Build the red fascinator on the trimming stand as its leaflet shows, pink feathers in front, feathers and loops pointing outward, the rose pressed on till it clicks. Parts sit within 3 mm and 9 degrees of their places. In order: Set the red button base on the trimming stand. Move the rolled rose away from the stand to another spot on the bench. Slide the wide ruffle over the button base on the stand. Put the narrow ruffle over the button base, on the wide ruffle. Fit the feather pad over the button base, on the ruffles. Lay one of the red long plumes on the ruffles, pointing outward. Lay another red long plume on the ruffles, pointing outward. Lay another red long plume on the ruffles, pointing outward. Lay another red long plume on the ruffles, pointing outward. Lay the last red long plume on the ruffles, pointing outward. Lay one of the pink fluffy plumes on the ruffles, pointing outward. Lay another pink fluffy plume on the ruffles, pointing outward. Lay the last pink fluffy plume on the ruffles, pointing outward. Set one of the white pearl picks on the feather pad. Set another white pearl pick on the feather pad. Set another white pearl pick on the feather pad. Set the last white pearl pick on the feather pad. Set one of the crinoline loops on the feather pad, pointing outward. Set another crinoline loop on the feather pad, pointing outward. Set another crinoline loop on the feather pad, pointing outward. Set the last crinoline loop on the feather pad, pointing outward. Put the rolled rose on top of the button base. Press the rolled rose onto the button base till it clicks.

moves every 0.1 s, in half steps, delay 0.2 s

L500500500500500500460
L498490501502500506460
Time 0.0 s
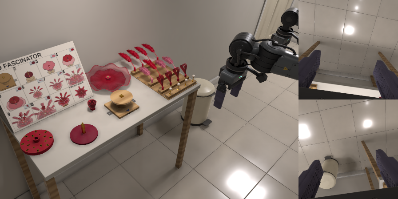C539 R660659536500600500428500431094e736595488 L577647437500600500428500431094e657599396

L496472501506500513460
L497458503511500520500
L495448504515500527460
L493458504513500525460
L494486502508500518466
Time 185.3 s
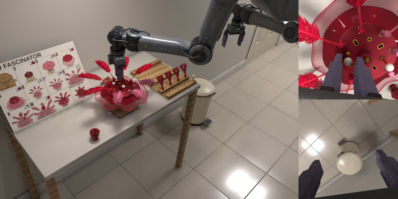C539 R633686621500600500403500476094e675622542 L472682517502600503532502405023e558627492

L555438526
L583460540498502501497
L600486547
L604504552e566500476
L606516553
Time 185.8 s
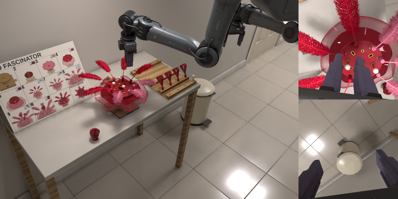C539 R633686621500600500403500476094e675622542 L486667524501600502532502405023e566628489

L606524553500500500500
L603528550
L603530550
L603530550500500500500
L603528550
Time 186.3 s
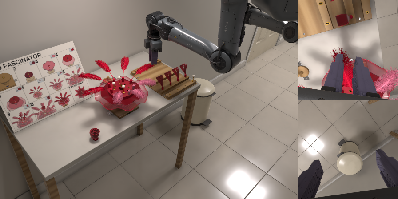C539 R633686621500600500403500476094e675622542 L515673539501600501532501405020e580627478

L602528553
L602530553500500500500
L601532551
L601536549500500500500
L599540551
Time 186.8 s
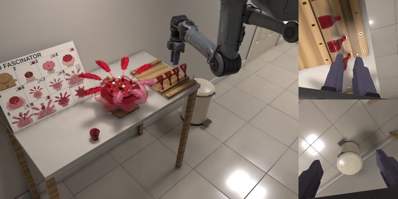C539 R633686621500600500403500476094e675622542 L543681553500600501532501405020e578626469

L595546551500500500500
L583556542
L568562532
L540556520
L516542509
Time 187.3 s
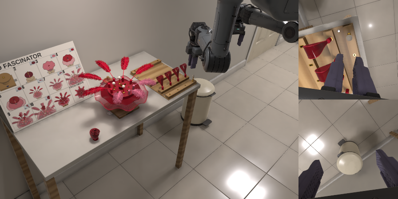C539 R633686622500600500403500476094e675622542 L569694565500600500532500405020e571627475

L503522503500500500500
hold
hold
hold
L501518497
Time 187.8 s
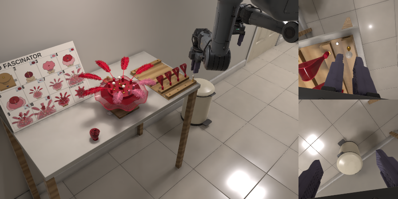C539 R633686621500600500403500476094e675622542 L573701568500600500532500405020e572628479

L501534497500500500497
L499540498
L500536500e498502507
L500522500
hold
